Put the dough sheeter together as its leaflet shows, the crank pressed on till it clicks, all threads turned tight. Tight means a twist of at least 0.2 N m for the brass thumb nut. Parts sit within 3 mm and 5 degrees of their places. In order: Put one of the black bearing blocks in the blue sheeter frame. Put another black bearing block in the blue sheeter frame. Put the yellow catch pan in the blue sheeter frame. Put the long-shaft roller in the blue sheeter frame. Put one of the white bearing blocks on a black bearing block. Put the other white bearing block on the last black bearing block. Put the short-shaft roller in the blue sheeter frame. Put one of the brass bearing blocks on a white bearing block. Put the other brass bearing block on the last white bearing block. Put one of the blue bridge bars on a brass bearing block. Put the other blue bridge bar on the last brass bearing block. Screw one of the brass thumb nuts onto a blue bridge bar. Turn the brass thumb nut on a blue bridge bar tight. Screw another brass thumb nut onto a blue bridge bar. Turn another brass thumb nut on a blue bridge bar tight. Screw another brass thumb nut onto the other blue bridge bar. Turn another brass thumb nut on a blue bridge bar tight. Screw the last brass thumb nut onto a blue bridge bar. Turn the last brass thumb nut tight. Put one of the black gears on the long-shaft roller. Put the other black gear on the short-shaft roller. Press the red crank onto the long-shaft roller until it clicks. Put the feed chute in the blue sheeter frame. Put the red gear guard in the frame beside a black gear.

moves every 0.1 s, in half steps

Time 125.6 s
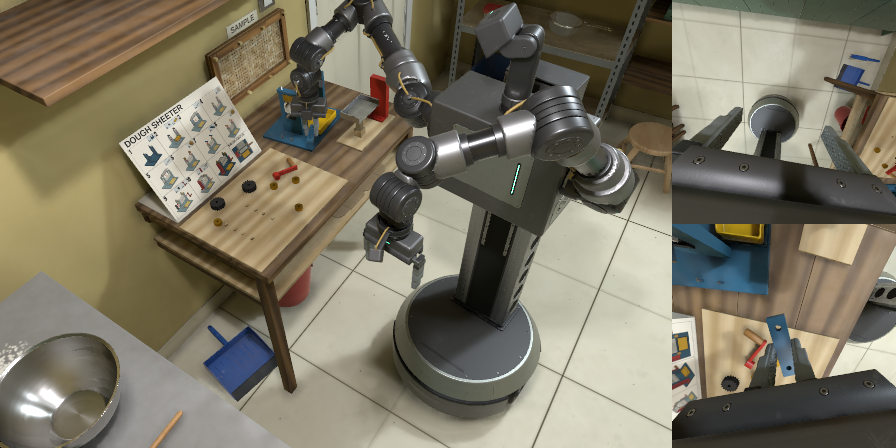C547 R466765603500600500599500490021e512670631 L518721420500600500425500566110e586637431

R500428604500454500500e565458502
R498436610502452499500
R499444614502452499500
R499452619500448500500
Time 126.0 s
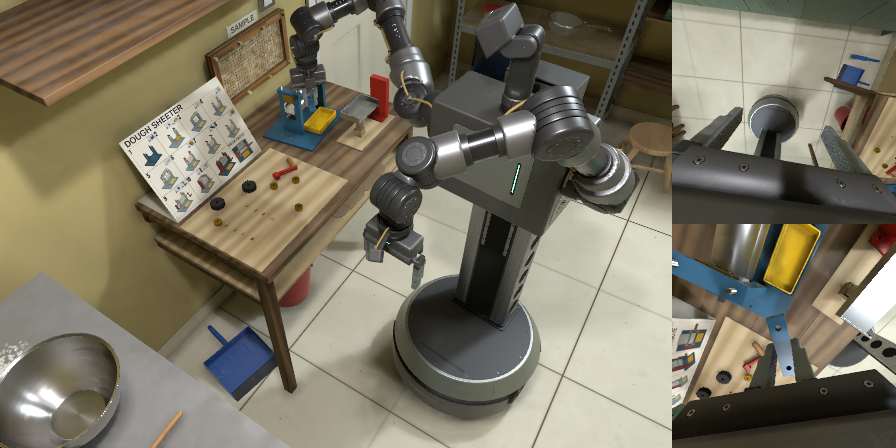C547 R465752627501600499597500525021e523662631 L518721419500600500425500566110e586637431

R500460620501448502500
R499468621501446502500
R501472625503446501500
R499480626502444499500
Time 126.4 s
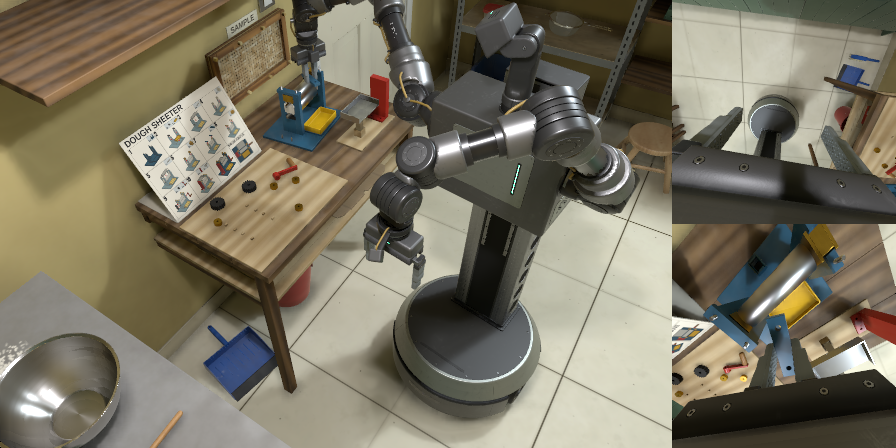C547 R465745653500600499580501560021e522657627 L518721419500600500425500566110e586637430

R497486627502444499500
R497492623501448502500
R499496614501452502500
R501498587503462501500
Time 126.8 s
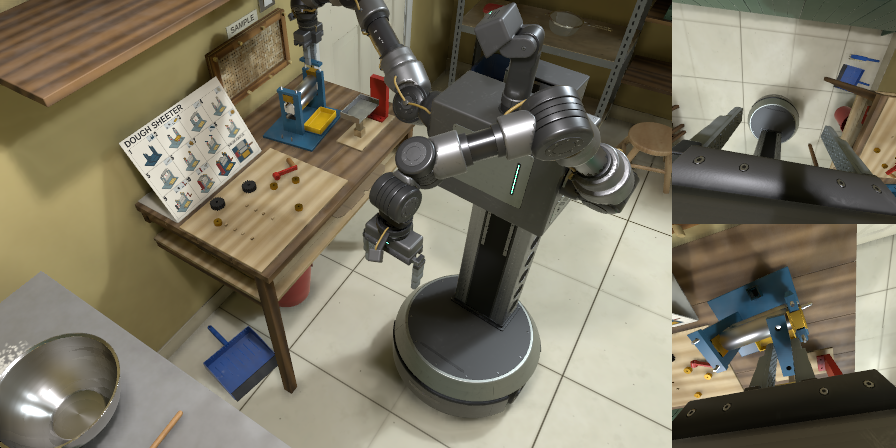C547 R465743677500600499554501584021e508661625 L518721420500600500425500566110e586637431

R501500561503472501500
R500500531502484499500
hold
hold
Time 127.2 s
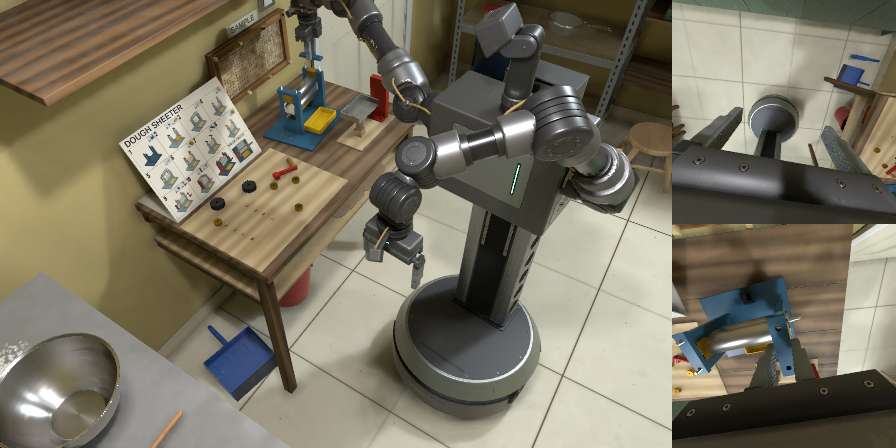C547 R464743683500600500545500589021e503666625 L518721420500600500425500566110e586637431

hold
hold
R501518497
R502532496
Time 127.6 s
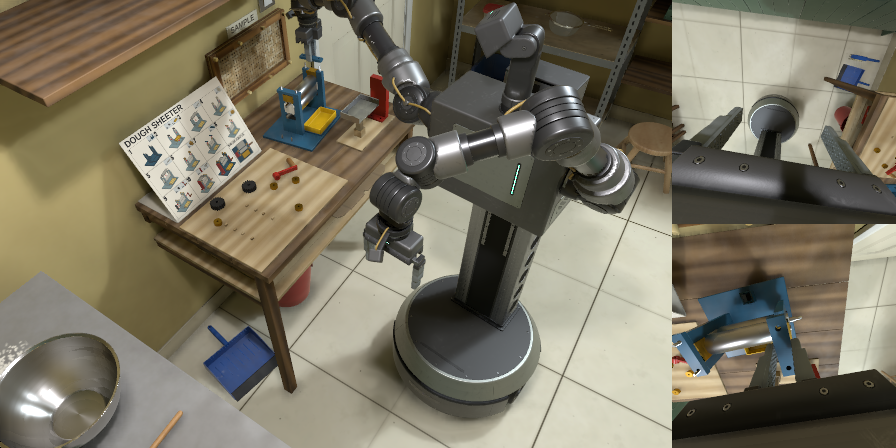C547 R465746683500600500545500589021e503666625 L518721419500600500425500566110e586637431

R502534496
R503526498
R502522499
R502520499
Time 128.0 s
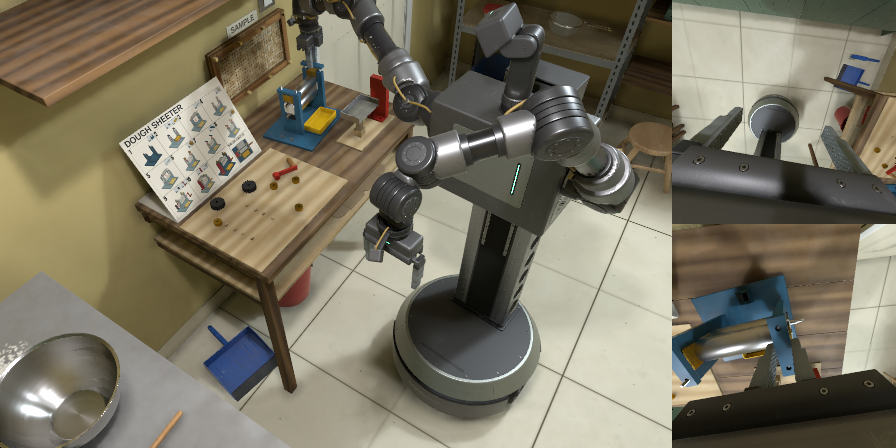C547 R465752682500600500545500589021e504669627 L518721420500600500425500566110e586637431

R502520499
R500520500
R500512500
hold
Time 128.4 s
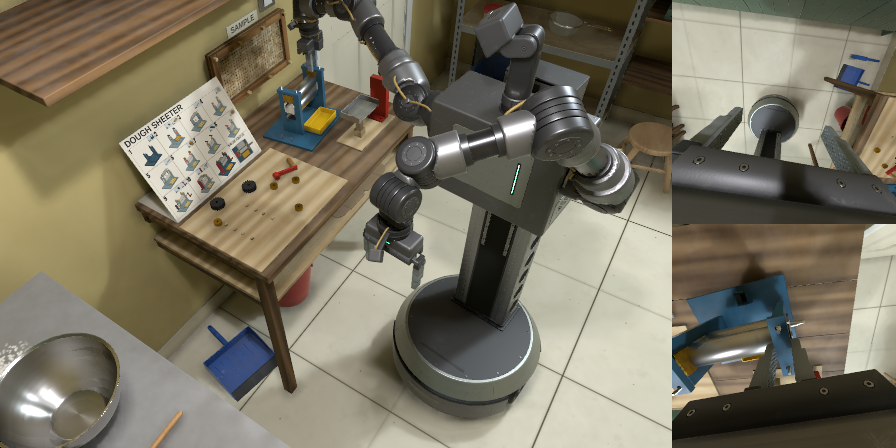C547 R465755682500600500546500589021e504671628 L518721419500600500425500566110e586637431

hold
hold
R499502498498500501513
hold
R500502500500500500500
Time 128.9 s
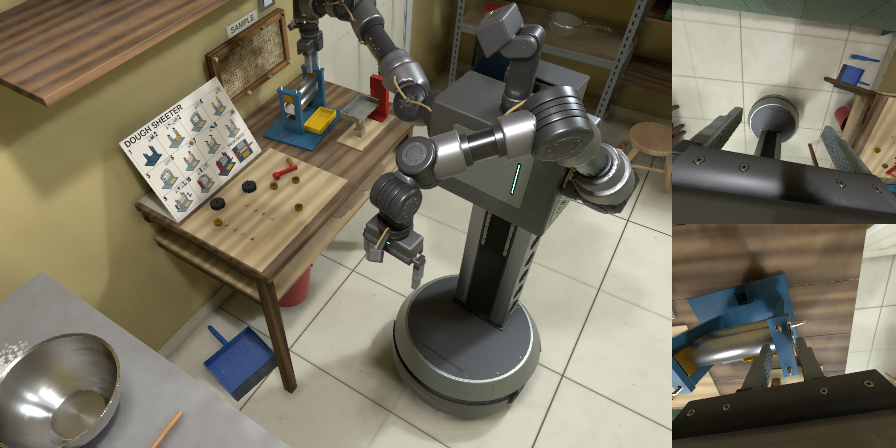C547 R465755682500600499545501589034e504671628 L518721420500600500425500566110e586637431

hold
R502494499
R501470497
R499444491
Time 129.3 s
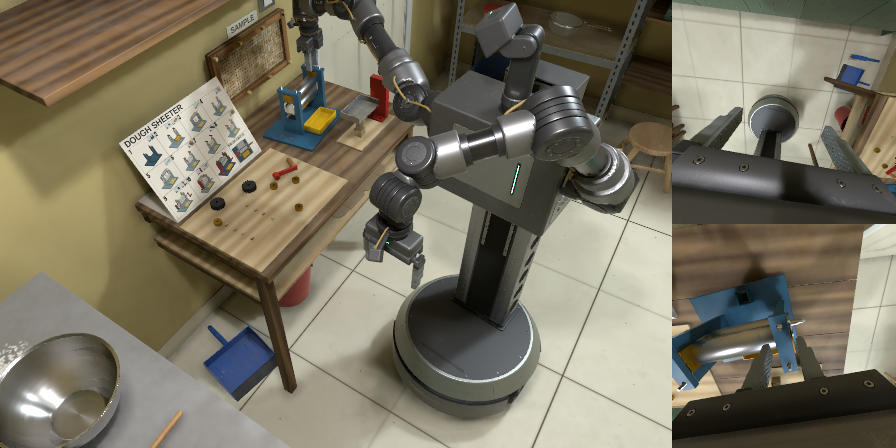C547 R465751682500600499546500589034e504670628 L518721420500600500425500566110e586637431

R496438455500496500500
R490448412500492500508
R485466382500490500500
R484486370500488500500
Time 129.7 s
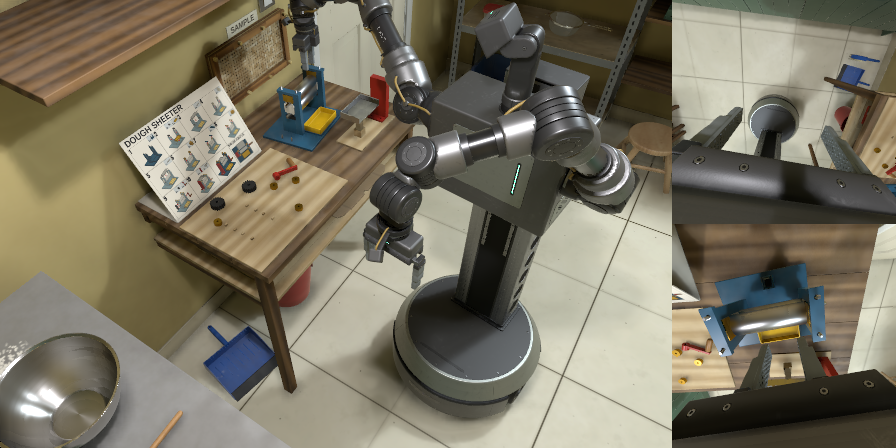C547 R462742663500600500540500591042e510656623 L518721419500600500425500566110e585637431

R481506365500488500500
R481516365498488501500
R480528366497488499500e513498501
R481538368497488499500
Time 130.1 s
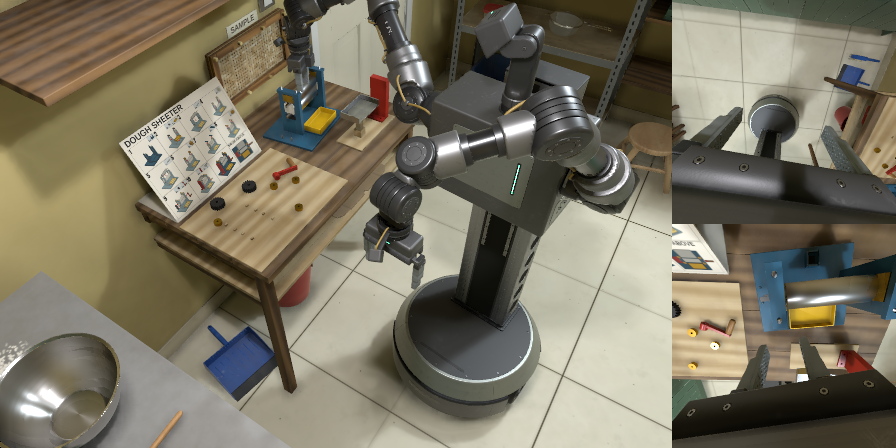C547 R458746636500600500532500595042e516651621 L518721419500600500425500566110e586637431

R481550372498490501500
R482558374498490501500
R483564379500490500500
R485568382499490498500
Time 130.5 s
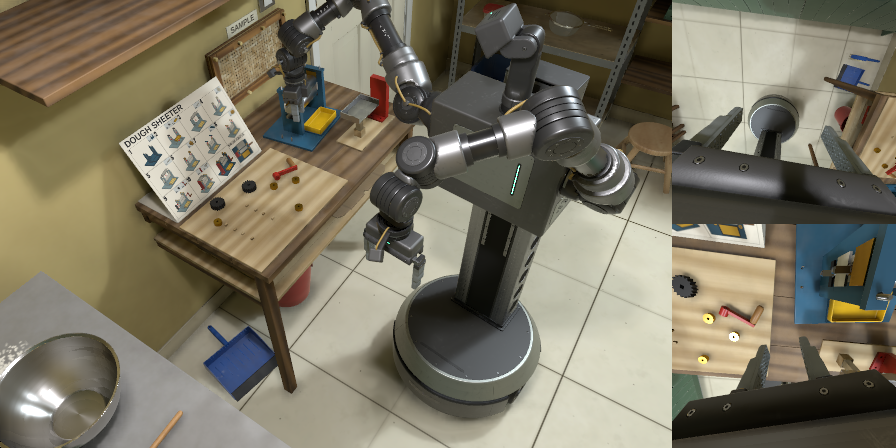C547 R455758610500600501525499597042e509656622 L518721420500600500425500566110e586637431

R484572385498490501500
R484576385498490501500
R485578389498490501500
R486572400500490500500
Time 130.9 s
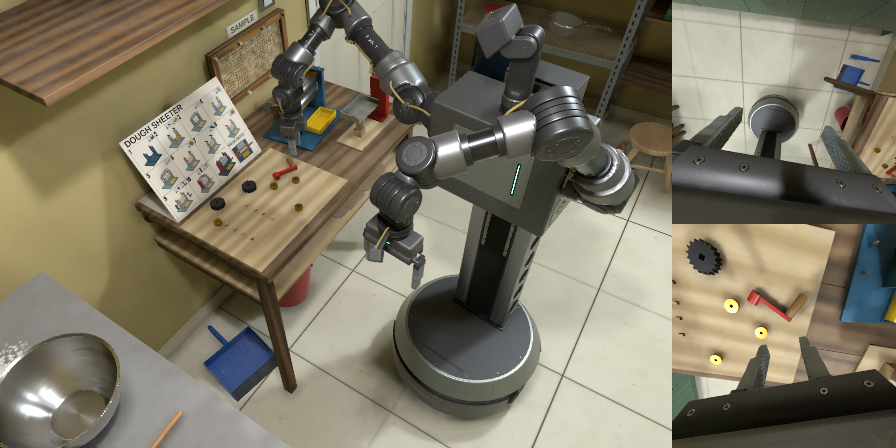C547 R452775586500600500518500598042e493667619 L518721419500600500425500566110e586637431

R490558421500492500500
R494540445
R497520473498498501500
hold
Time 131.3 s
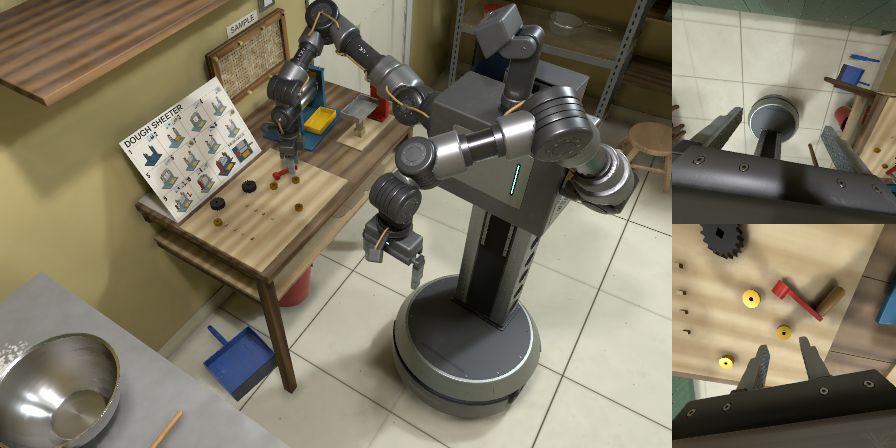C547 R450782576500600500515500599042e482677616 L518721419500600500425500566110e586637431

hold
hold
hold
R500518500
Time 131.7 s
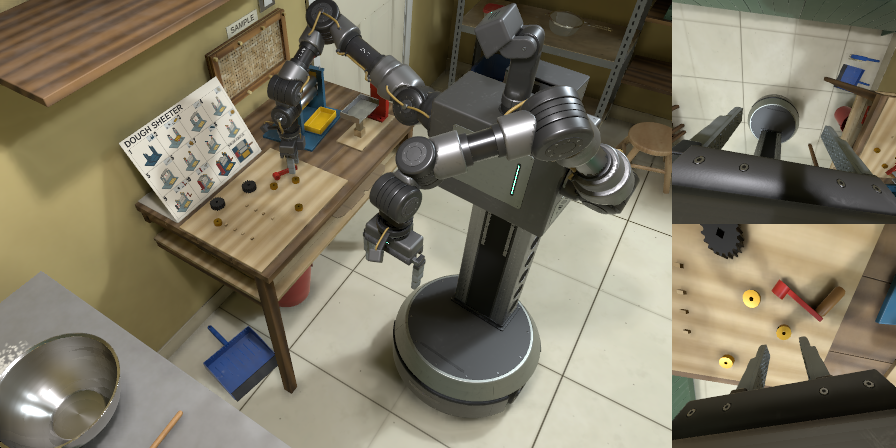C547 R450782577500600500515500599042e483677616 L518721419500600500425500566110e586637431

R500538500500498500500
R500548500
R500550500
R500548500500498500500
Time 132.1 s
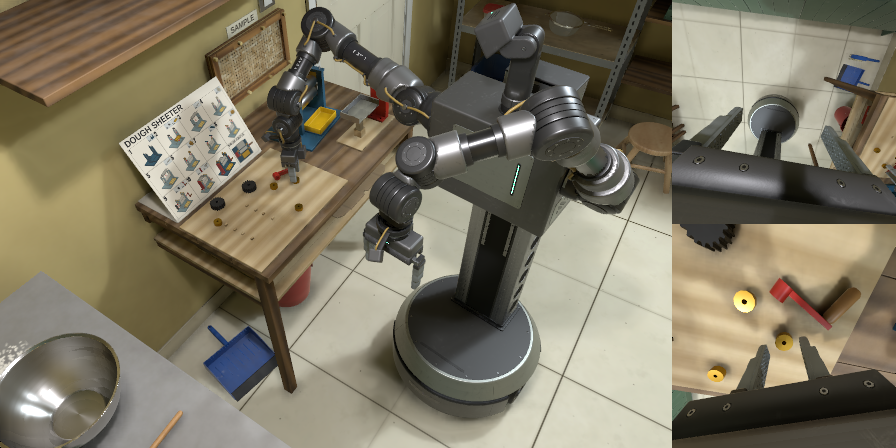C547 R450792577500600500514500599042e479683615 L518721420500600500425500566110e586637431

R502540499
R502522499
R500508500
hold
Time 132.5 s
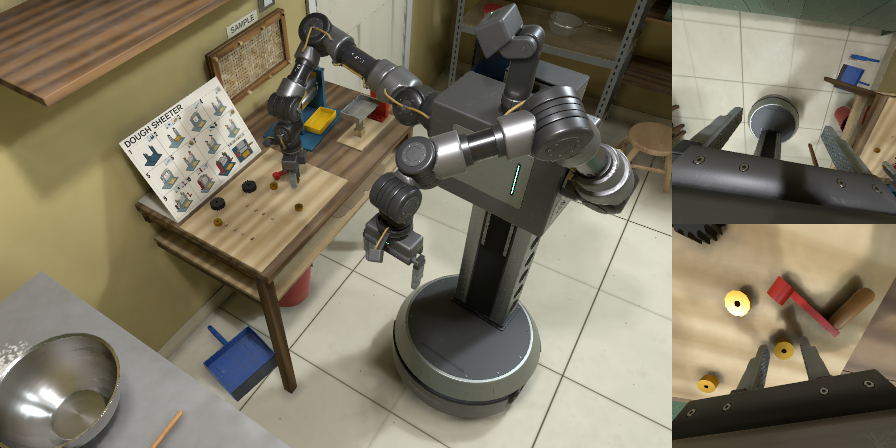C547 R450797576500600500513500599042e477686614 L518721419500600500425500566110e586637431

R500498500500500500460
R500498500500500500460
R500498500501500502460
hold
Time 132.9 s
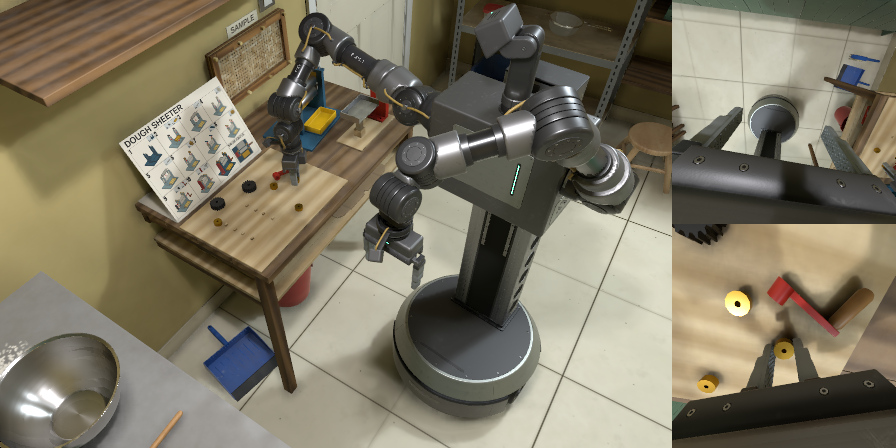C547 R450796577500600500513500599026e477686614 L518721419500600500425500566110e586637431

R502500499500500500500
hold
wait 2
R500472500
R499442503500498500500
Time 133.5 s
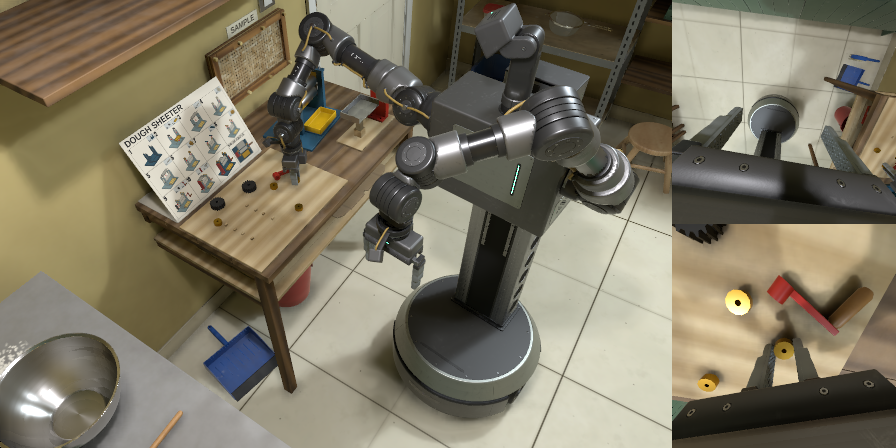C547 R450795576500600500513500599026e478685615 L518721420500600500425500566110e586637431

R501420516500488500500
R502412534500478500500e547434515
R503416564500458500500e562426520
R504422589499442498500
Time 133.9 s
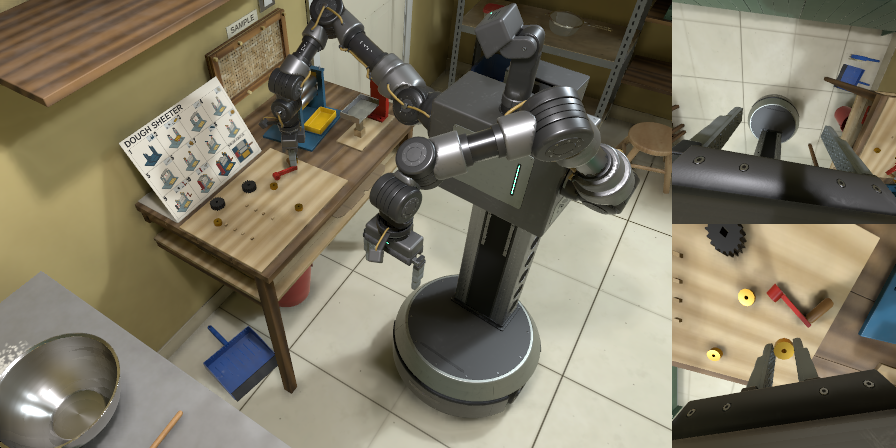C547 R450777584499600500496500600026e488671618 L518721419500600500425500566110e586637431

R504428604499434498500
R502430608500430500500
R503432607500428500500
R504430608502428499500
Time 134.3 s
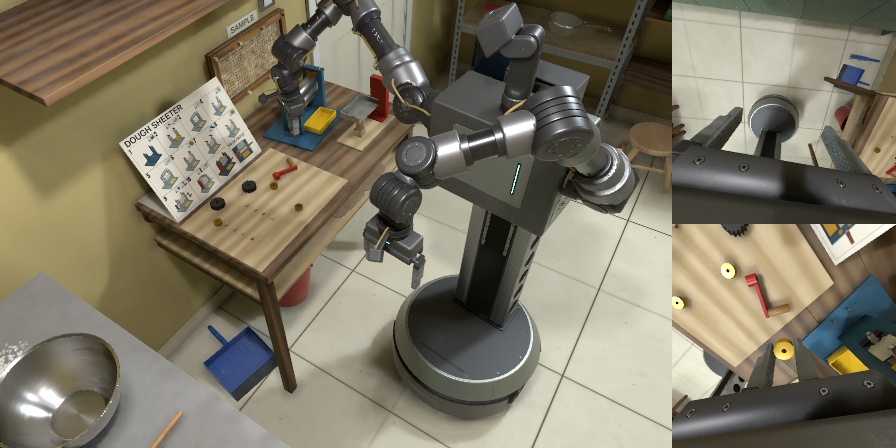C547 R451763606500600499449501586026e502657619 L518721420500600500425500566110e586637431

R504430608503428501500
R503432607501428502500
R504434604500430500500
R503436602502432499500
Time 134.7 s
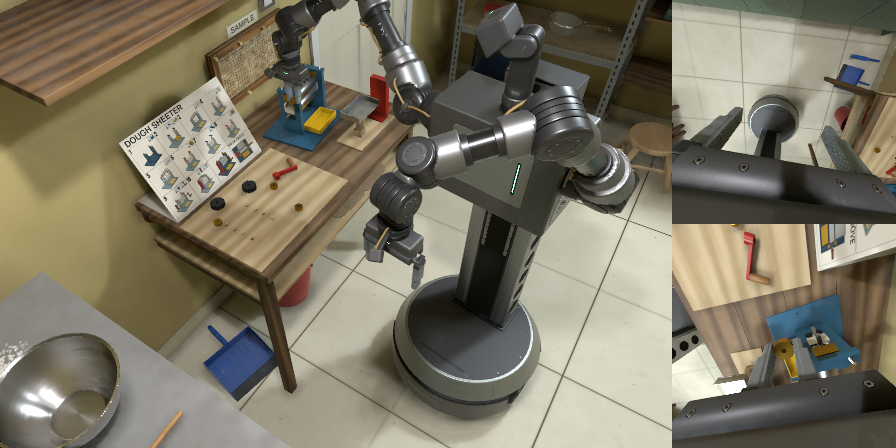C547 R452748628500600499413500549026e508648615 L518721420500600500425500566110e586637431

R501448580502444499500
R500464557500462500500
R500480531500480500500
hold
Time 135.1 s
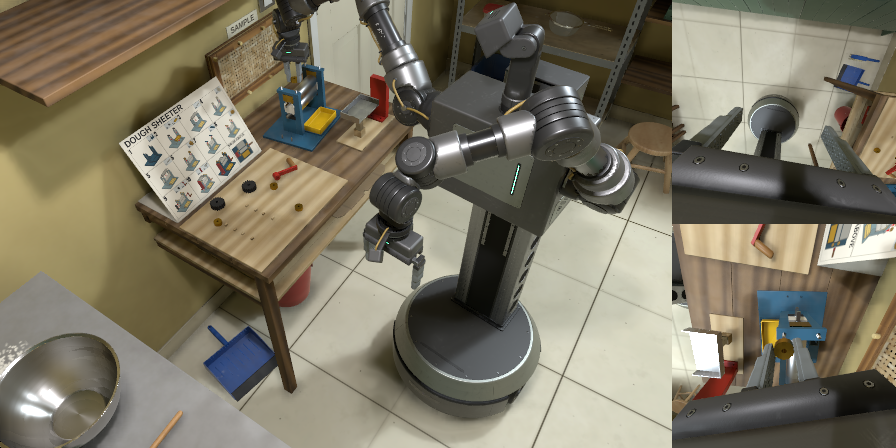C547 R452740641500600500402500522026e507645612 L518721419500600500425500566110e586637431

hold
hold
hold
hold
R502518499
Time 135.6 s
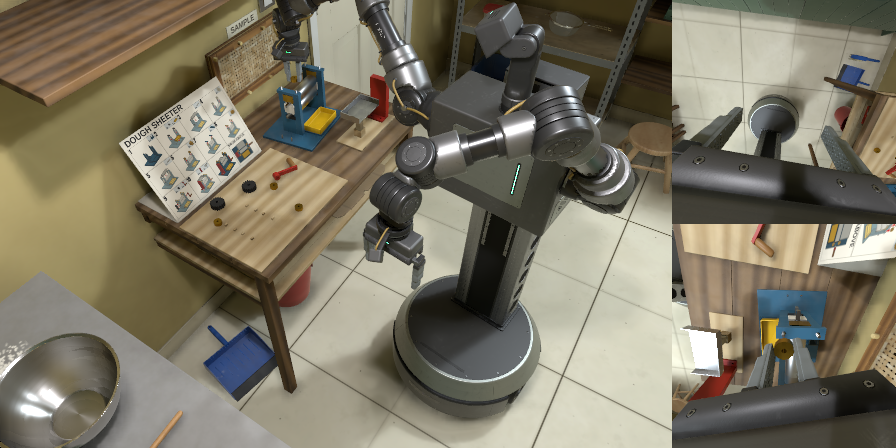C547 R452740641500600500402500521026e507645612 L518721419500600500425500566110e586637431

R502534499
R500536500
R500528500
R502518499
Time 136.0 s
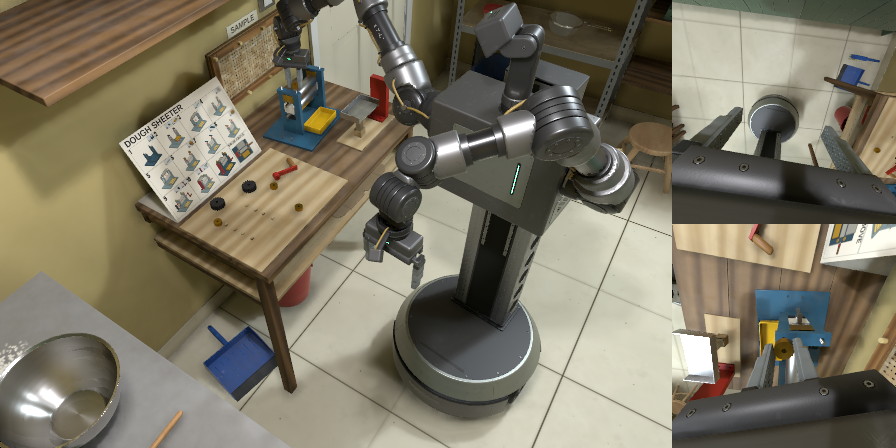C547 R452747641500600500402500521026e506648614 L518721420500600500425500566110e586637431

hold
hold
hold
hold
R500500500
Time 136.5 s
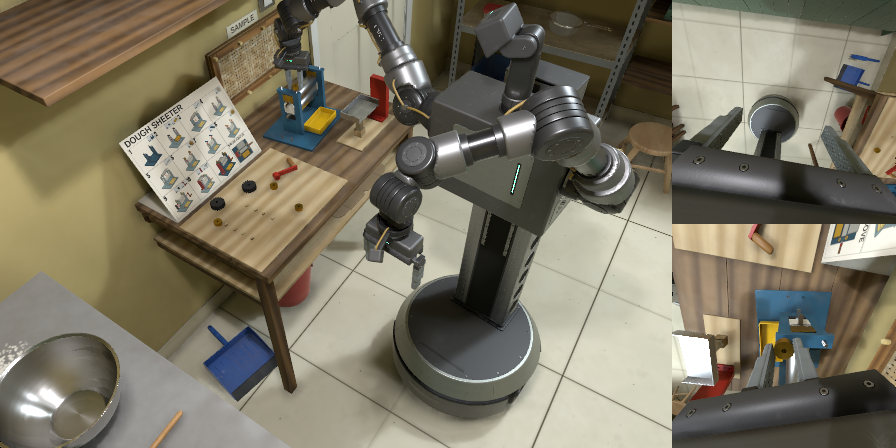C547 R452748641500600500402500521026e506649615 L518721419500600500425500566110e586637431

R501504502
R501508502
R500508500
R500508500
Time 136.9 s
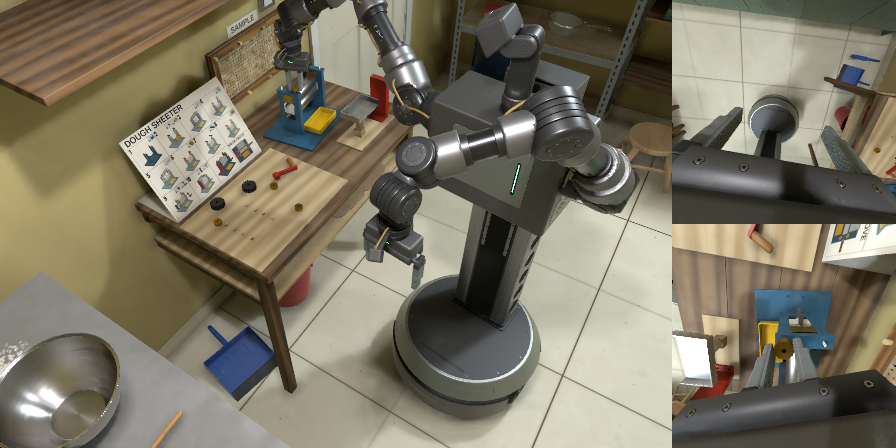C547 R452749642500600500402500521026e506649615 L518721419500600500425500566110e586637431

R502508499
R502506499
hold
hold
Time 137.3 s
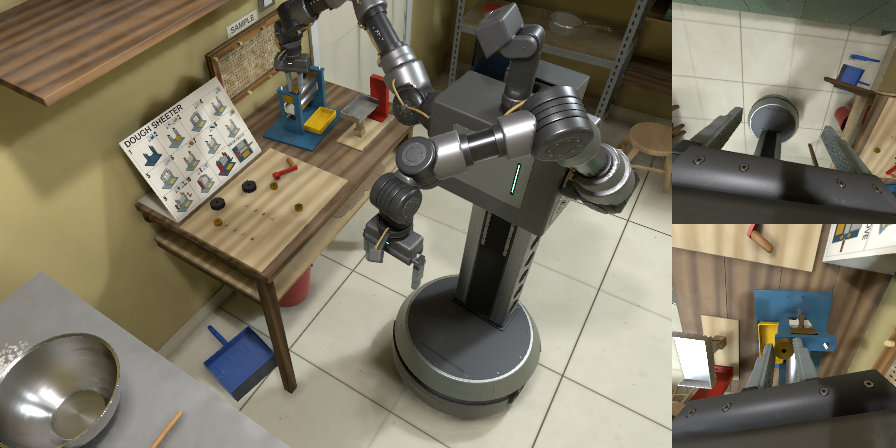C547 R452750641500600500402500521026e505650616 L518721419500600500425500566110e586637431

R500502500500544500500
R500504500500590500500e513522525
R500504500501612502500
R500504500501612502500
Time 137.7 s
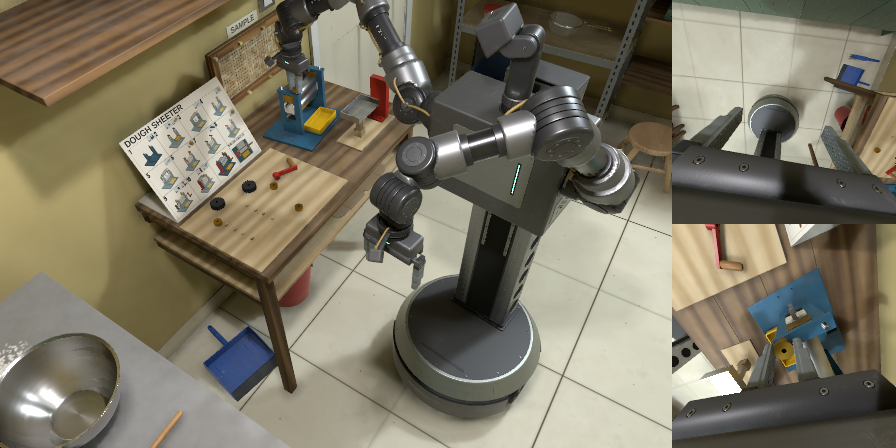C547 R452750641500600500432500574026e507653619 L518721419500600500425500566110e586637431

R500504500500614500500
R502504499500616500500
R502504499500614500500
R502504499500614500500e509534525
